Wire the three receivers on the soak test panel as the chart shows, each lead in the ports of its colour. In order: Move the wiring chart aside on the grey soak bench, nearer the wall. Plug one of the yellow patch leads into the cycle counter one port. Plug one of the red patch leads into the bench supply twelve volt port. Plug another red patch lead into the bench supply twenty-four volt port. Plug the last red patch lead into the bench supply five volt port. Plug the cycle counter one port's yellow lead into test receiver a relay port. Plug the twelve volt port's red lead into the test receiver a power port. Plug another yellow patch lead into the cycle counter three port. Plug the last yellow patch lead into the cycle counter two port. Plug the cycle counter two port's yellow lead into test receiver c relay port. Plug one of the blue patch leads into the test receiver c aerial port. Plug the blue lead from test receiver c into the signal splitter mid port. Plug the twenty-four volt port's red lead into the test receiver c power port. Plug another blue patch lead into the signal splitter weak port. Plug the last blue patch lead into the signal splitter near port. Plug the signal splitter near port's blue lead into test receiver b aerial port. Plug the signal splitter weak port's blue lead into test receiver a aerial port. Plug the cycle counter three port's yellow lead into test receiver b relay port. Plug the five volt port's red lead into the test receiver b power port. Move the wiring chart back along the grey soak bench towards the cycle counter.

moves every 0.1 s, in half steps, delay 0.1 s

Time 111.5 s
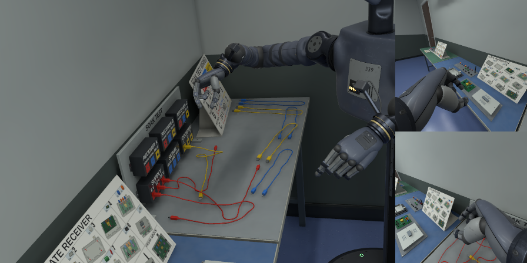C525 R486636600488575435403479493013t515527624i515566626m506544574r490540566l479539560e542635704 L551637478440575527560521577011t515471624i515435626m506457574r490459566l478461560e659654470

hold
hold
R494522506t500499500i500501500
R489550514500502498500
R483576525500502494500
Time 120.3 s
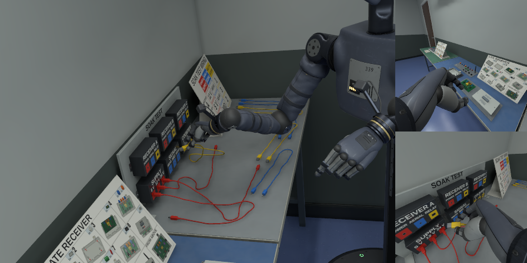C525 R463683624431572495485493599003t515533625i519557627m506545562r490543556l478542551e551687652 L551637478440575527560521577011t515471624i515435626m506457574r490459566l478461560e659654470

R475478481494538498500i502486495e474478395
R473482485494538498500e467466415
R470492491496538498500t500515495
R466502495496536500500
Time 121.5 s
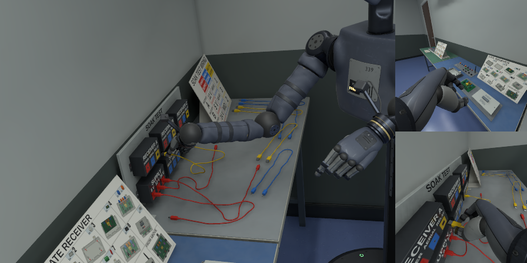C525 R446688623437574523534500594003t518533625i516557627m506545562r490543556l478542551e536673622 L551637478440575527560521577011t515471624i515435626m506457574r490459566l478461560e659654470

R500500500i502485495
hold
hold
hold
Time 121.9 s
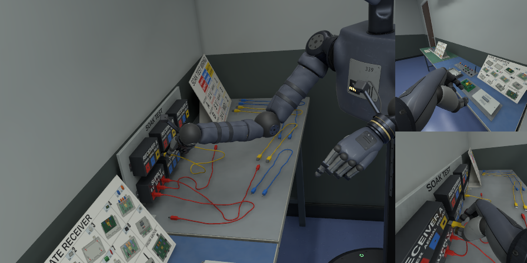C525 R445688623437574523534500594004t517533625i516557627m506545562r490543556l478542551e536672622 L551637478440575527560521577011t515471624i515435626m506457574r490459566l478461560e659654470

hold
hold
R492500502500492500500
R484500505500486500500
R484500507
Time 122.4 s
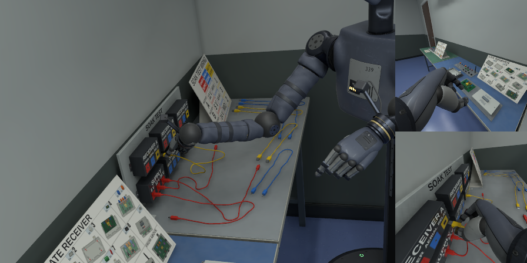C525 R444688623436574521531500595004t517533625i516557627m506545562r490543556l478542551e536673623 L551637478440575527560521577011t515471624i515435626m506457574r490459566l478461560e659654470

R490500504
R492500502
R494498500
R494498502
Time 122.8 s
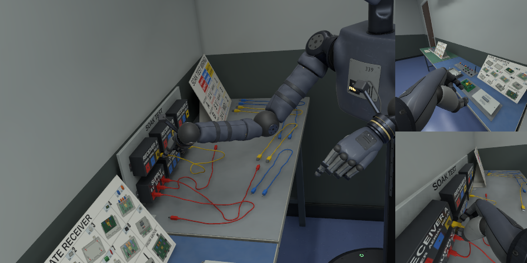C525 R442688624436574519528500596004t517533625i516557627m506545562r490543556l478542551e536672624 L551637478440575527560521577011t515471624i515435626m506457574r490459566l478461560e659654470

R494500504
hold
Rt501516495i503482493
Rt502514496i503484494
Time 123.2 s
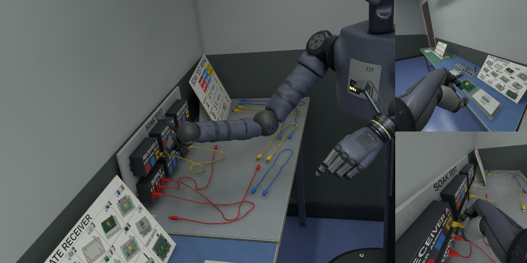C525 R441688624436574519528500596003t516533625i516557627m506545562r490543556l478542551e535672624 L551637478440575527560521577011t515471624i515435626m506457574r490459566l478461560e659654470

Rt502516495i503482493
Rt503518494i504480492
Rt503524492i505475489
R496502500t504530488i505469484
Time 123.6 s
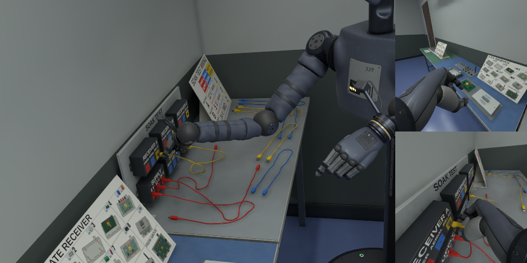C525 R442688624436574519528500596003t516533625i520557627m506545562r490543556l478542551e535672624 L551637478440575527560521577011t515471624i515435626m506457574r490459566l478461560e659654470

R492500500498498500500t504532486i503466481
R492502500498500500500
R490502502t505533485i507467482
R488502502498504502500
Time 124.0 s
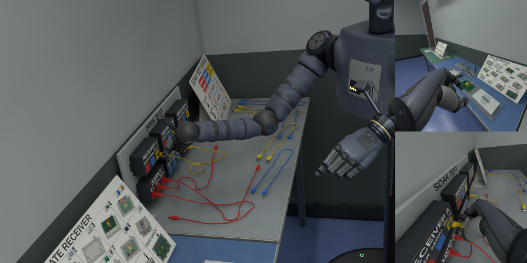C525 R441688624436575519528501596003t515533625i516556626m506545562r490543556l478542551e535671624 L551637478440575527560521577011t515471624i515435626m506457574r490459566l478461560e659654470

R486502503498506502500
R486502503498506500500
R484502503
R484502505
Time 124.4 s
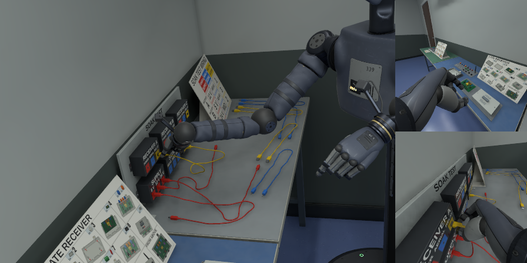C525 R440688624436574520532502595002t514534625i516557626m506545562r490543556l478542551e533669622 L552637477439575527560521577011t515471624i515435626m506457574r490459566l478461560e659654470

R484502507500496502500t507531486
R484502505498502502500
R484504501498510500500
R482506499500512500500
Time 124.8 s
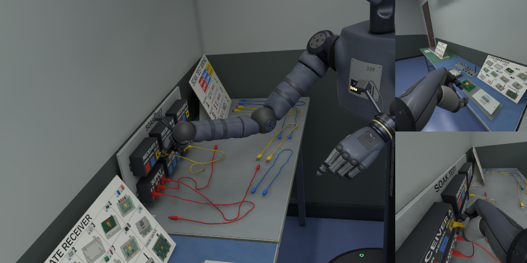C525 R439688625437575521534503594002t513534624i516557626m506545562r490543556l478542551e533668622 L552636478439575527560521577011t515471624i515435626m506457574r490459566l478461560e659654470

R482508501t509531486
R486508504500494500500
R490506508500484500500
R490504506500490502500
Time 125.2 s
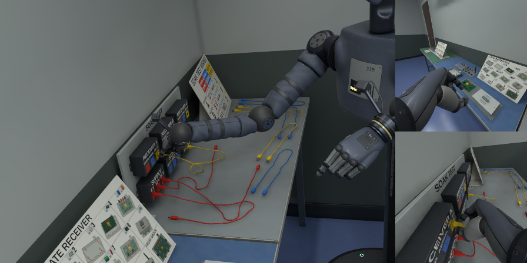C525 R439688624437575522535502594002t514534624i516557626m506545562r490543556l478542551e531666621 L552637477439575527560521577011t515471624i515435626m506457574r490459566l478461560e659654470

R488504504500502502500
R488504502
R488504502500502500500
hold
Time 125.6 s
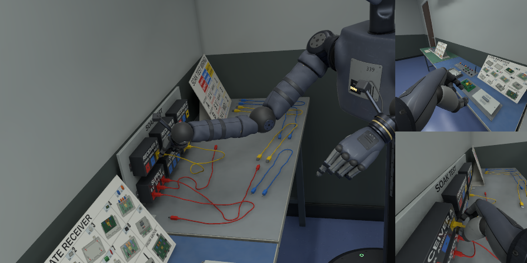C525 R439688624436574521534502594002t515534624i516557626m506545562r490543556l478542551e532667621 L552637477439575527560521577011t515471624i515435626m506457574r490459566l478461560e659654470

hold
R498502500
R506502500t508531486
R504500500
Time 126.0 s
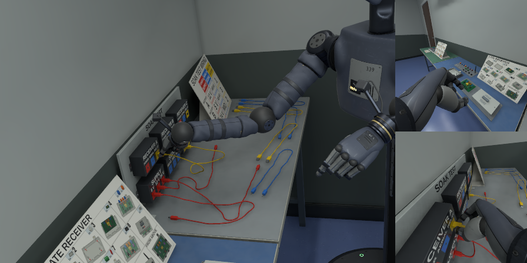C525 R439688624436574521534502594002t516534625i516557626m506545562r490543556l478542551e532667621 L551637478440575527560521577011t515471624i515435626m506457574r490459566l478461560e659654470

R502500500t506524491i505474489
Rt501509498i501491497
R500500500t499499500i500501500
Rt500498500i500502500
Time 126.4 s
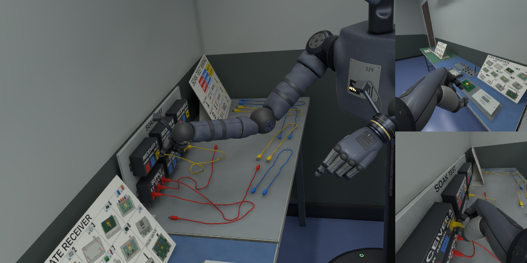C525 R439688624436574521534502594003t516533625i516557626m506545562r490543556l478542551e533668622 L551637478440575527560521577011t515471624i515435626m506457574r490459566l478461560e659654470

Rt500497500i500503500
Rt500497499i499504499
Rt500493499i499510498m500499505r500498503l500499504
Rt500497499i499507499m500499504r500498506l500499503
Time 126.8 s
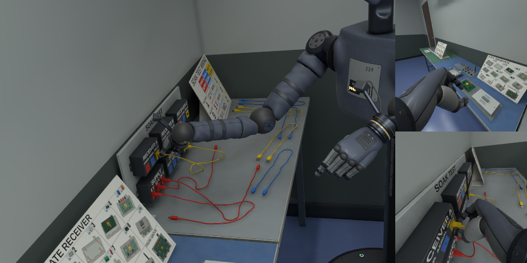C525 R439688624436574521534502594009t515529625i515561626m506545562r490543556l478542551e532668621 L551637478440575527560521577011t515471624i515435626m506457574r490459566l478461560e659654470

Rt500499500i500504500m500499507r500499504l501498506
Rm500500504r500500502l500499503
Ri500499500m500501504r500500502l500500503
Rm500501503l500500502
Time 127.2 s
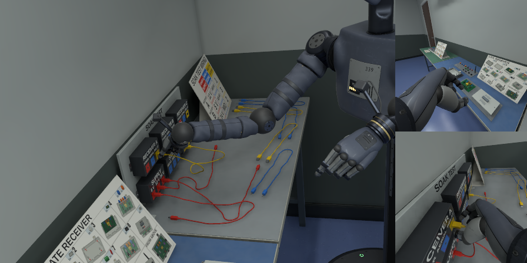C525 R439688624436574521534502594014t515527624i515568626m506544569r490541561l478540556e532668621 L551637478440575527560521577011t515471624i515435626m506457574r490459566l478461560e659654470

Ri500499500m500500502r500500502
Rm500500502r500500502
Rm500500502r500500502l501500501
R502496500r500500502
R508482498500496500500m500499501l501500501
R516468497500492500500m500499501r500499501
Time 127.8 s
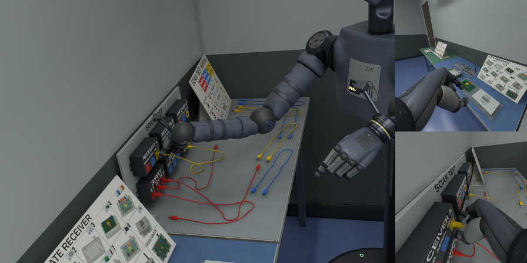C525 R439688624436574521534502594014t515527624i515567626m507544573r490541565l479540559e533668621 L551637478440575527560521577011t515471624i515435626m506457574r490459566l478461560e659654470

R520462497502480498500r500499501
R520462497504468498500
R520464497506462498500e522534543
R520464497506462500500e518530545
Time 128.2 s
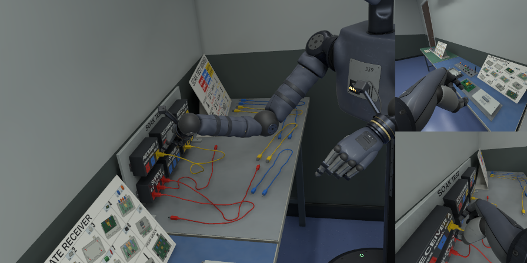C525 R443680623435575513520501598013t515527624i515567626m507543574r490540566l479540559e536673625 L551637478440575527560521577011t515471624i515435626m506457574r490459566l478461560e659654470

R520466495504462500500
R522468493504462500500
R524468491504462500500
R526470491504464500500
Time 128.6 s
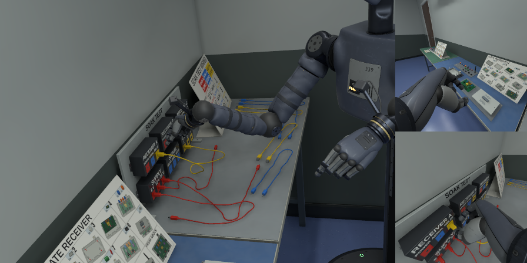C525 R447673621434575497492497600013t515527624i515567626m507543574r490540566l479540559e540679634 L551637478440575527560521577011t515471624i515435626m506457574r490459566l478461560e659654470

R526472491504464500500
R526474489504462500500
R526472489504462502500e512508544
R526472489504462502500
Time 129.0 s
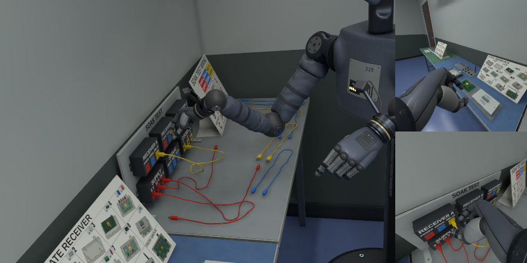C525 R453667618437575481465494593013t515527624i515567626m507543574r490540566l479540559e543683641 L551637478440575527560521577011t515471624i515435626m506457574r490459566l478461560e659654470

R526474489504462502500
R526474487504462502500
R526476487504462502500
R526476487504462502500
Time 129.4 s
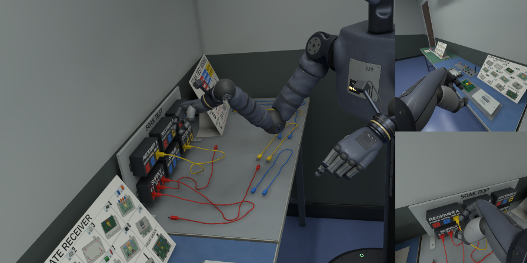C525 R459661615443575466440491580013t515527624i515567626m507543574r490540566l479540559e545684650 L551637478440575527560521577011t515471624i515435626m506457574r490459566l478461560e659654470

R528474487502462502500
R528474487502462504500e501496536
R526474487502462504500e499494536
R524474487502462504500e499492532
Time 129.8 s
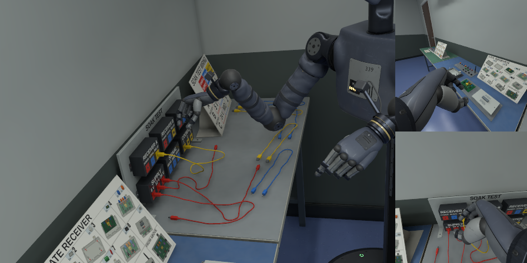C525 R464656612452575455423488562013t515527624i515567626m507543574r490540566l479540559e546684657 L551637478440575527560521577011t515471624i515435626m506457574r490459566l478461560e659654470

R525474485502462504500
R525476485502462502500
R526476487502462502500
R526474487502462504500
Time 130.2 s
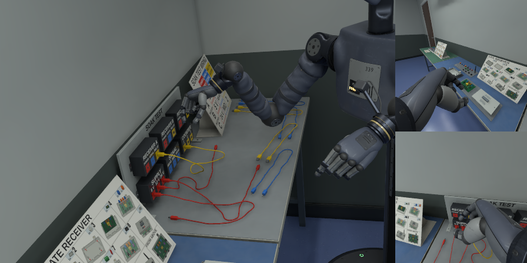C525 R471650608466575444408484535013t515527624i515567626m507543574r490540566l479540559e546682663 L551637478440575527560521577011t515471624i515435626m506457574r490459566l478461560e659654470

R526474487502464504500
R525474485500464504500
R527472483500464504500
R529468481500468504500
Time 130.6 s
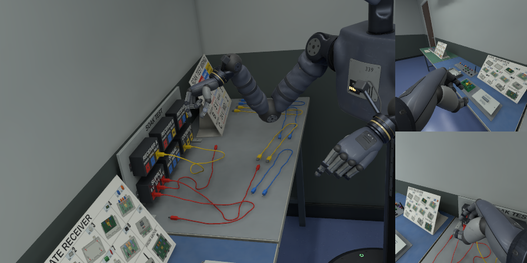C525 R476646605478576438402481512013t515527624i515567626m507543574r490540566l479540559e544679667 L551637478440575527560521577011t515471624i515435626m506457574r490459566l478461560e659654470

R537464479500480502500
R539464477
R527476485
hold
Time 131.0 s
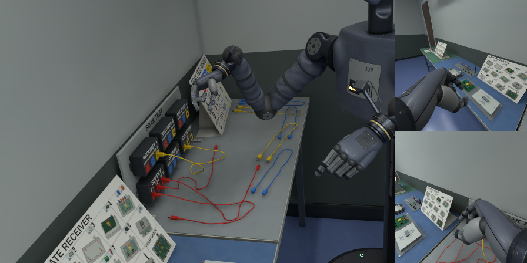C525 R485638600488575435402479493013t515527624i515567626m507543574r490540566l479540559e540676667 L551637478440575527560521577011t515471624i515435626m506457574r490459566l478461560e659654470

R500500500
hold
hold
hold
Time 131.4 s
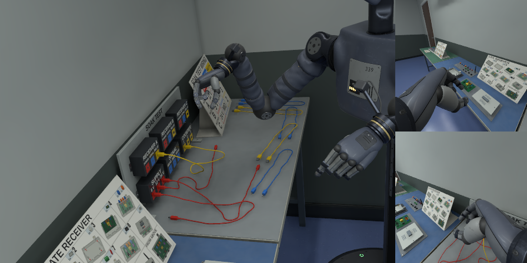C525 R486637600489575435402479493013t515527624i515567626m507543574r490540566l479540559e540675666 L551637478440575527560521577011t515471624i515435626m506457574r490459566l478461560e659654470

B500500498
B500500491
B500500481
R500500504 L498500502 B500500470
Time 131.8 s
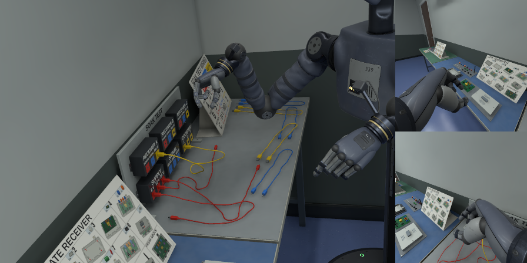C525 R486637602487575435402479495013t515527624i515567626m507543574r490540566l479540559e540675667 L549637479440575528561521576011t515471624i515435626m506457574r490459566l478461560e658654470

B500500461
B500500452
R500500502 L498498502 B500500444
B501500437
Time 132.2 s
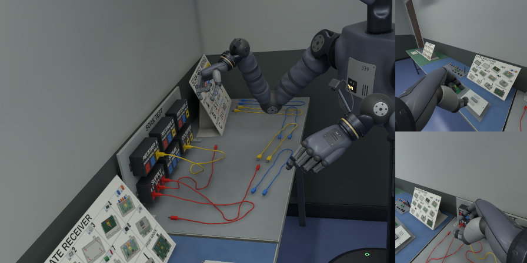C525 R487637618481575437402479505013t515527624i515567626m507543574r490540566l479540559e548675677 L537637489443575534569521570011t515471624i515435626m506457574r490459566l478461560e643654469

L498500502 B501500431
R499500502 B501500426
B501500422
B501500420
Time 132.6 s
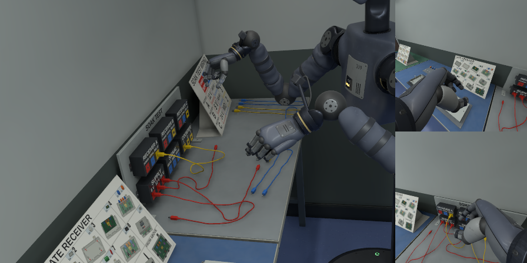C525 R494637652467575443406479527013t515527624i515567626m507543574r490540566l479540559e566675694 L513637515453575546583520552011t515471624i515435626m506457574r490459566l478461560e616654470

R503500501 B501500418
L501500502 B501500418
B501500419
B501500422
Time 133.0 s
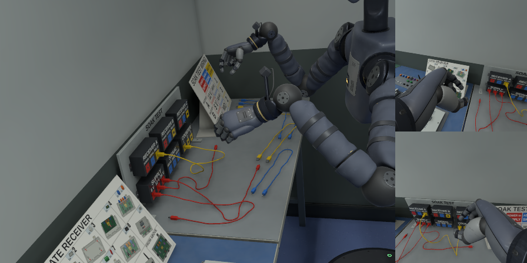C525 R509637681456575451414479546013t515527624i515567626m507543574r490540566l479540559e590675708 L498637543463575555592521533011t515471624i515435626m506457574r490459566l478461560e585654479

B501500426
B501500431
B501501437
R500498497 L500500497 B501501444
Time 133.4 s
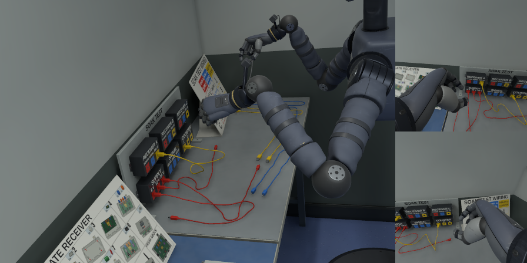C525 R532637710445575464428479566013t515527624i515567626m507543574r490540566l479540559e615675716 L488637579478575562597521510011t515471624i515435626m506457574r490459566l478461560e559654493

B501501452
L501500496 B501501461
R498500499 B501501470
B501501480
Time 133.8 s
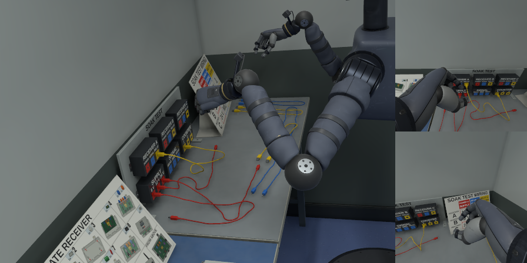C525 R548637723441575471437479575013t515527624i515567626m507543574r490540566l479540559e632675718 L486637599487575565598521497011t515471624i515435626m506457574r490459566l478461560e544654506

R498500499 B501501490
R497500498 L499498497
hold
hold
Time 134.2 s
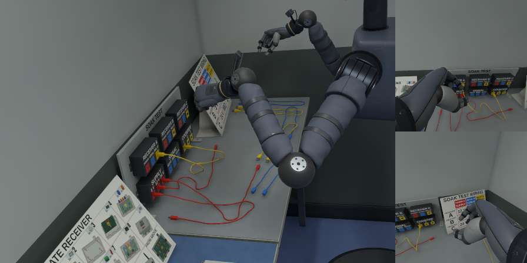C525 R550637725440575473439479577013t515527624i515567626m507543574r490540566l479540559e636675718 L486637603488575565598521494011t515471624i515435626m506457574r490459566l478461560e541654509

hold
hold
B500500500 E504500
E524500
E555500
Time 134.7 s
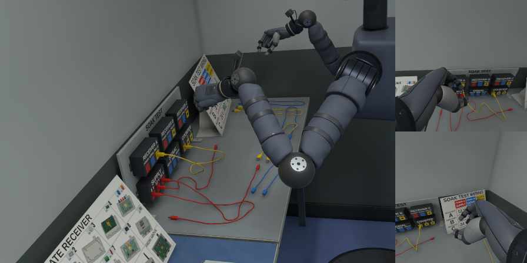C525 R550637725440575473439479577013t515527624i515567626m507543574r490540566l479540559e635675718 L486637603488575565598521494011t515471624i515435626m506457574r490459566l478461560e541654509

E587500
E607500
E607500
E586500
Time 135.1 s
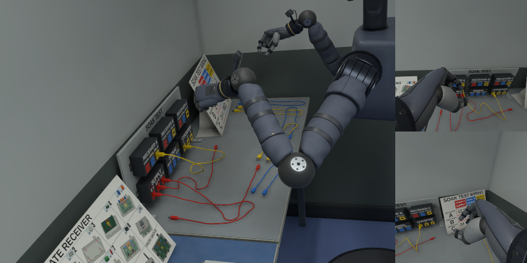C525 R550637725440575473440479577013t515527624i515567626m507543574r490540566l479540559e636675718 L486637603488575565598521494011t515471624i515435626m506457574r490459566l478461560e541654509

hold
hold
hold
hold
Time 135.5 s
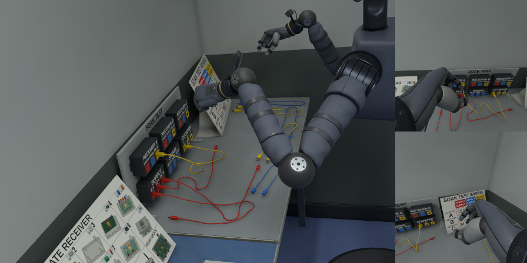C525 R550637725440575473439479577013t515527624i515567626m507543574r490540566l479540559e636675718 L486637603488575565598521494011t515471624i515435626m506457574r490459566l478461560e541654509

hold
hold
hold
L500516520t500501500i500499500
L500534541
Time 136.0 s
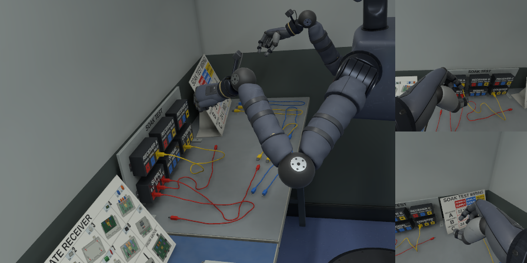C525 R550637725440575473439479577013t515527624i515567626m507543574r490540566l479540559e636675718 L486637603488575565598521494011t515471624i515435626m506457574r490459566l478461560e541654509

L501552563500502496500
L500564576499504494500
L499570583500504496500
L499572583502504495500
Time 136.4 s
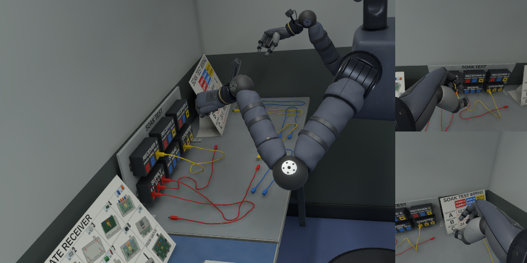C525 R550637725440575473440479577013t515527624i515567626m507543574r490540566l479540559e636675718 L486649617492576565598518492012t515472624i515434626m506456574r490459566l478461560e538661518

L501570582502504495500
L501570582499504494500
L501570582499504494500
L499570583500504496500
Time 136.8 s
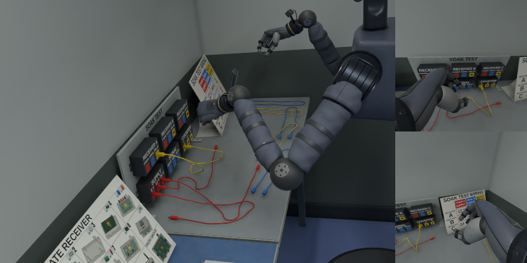C525 R550637725440575473440479577013t515527624i515567626m507543574r490540566l479540559e635675718 L486664635498576566598513489012t515472624i515434626m506456574r490459566l478461560e538671533

L499570583502504495500
L501570582502504495500
L500570581500502496500
L500570581499502494500
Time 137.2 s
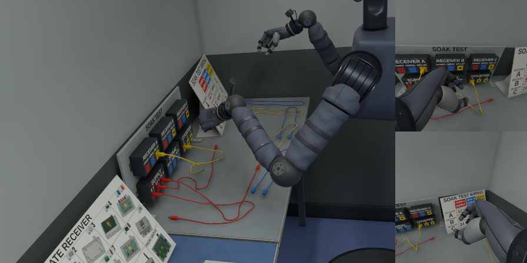C525 R550637725440575473440479577013t515527624i515567626m507543574r490540566l479540559e636675718 L486679653503575566598509485012t515472624i515434626m506456574r490459566l478461560e539678547

L501570582499504494500
L499570583500504496500e506506565
L498570581502502495500
L497572580501502493500
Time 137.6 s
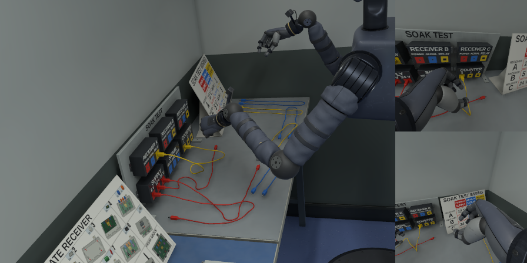C525 R550637725440575473440479577013t515527624i515567626m507543574r490540566l479540559e636675718 L487694671508575566598505482012t515472624i515434626m506456574r490459566l478461560e541680562

L497572580499504494500
L496572576500504496500
L491570560
L489566540501500497500
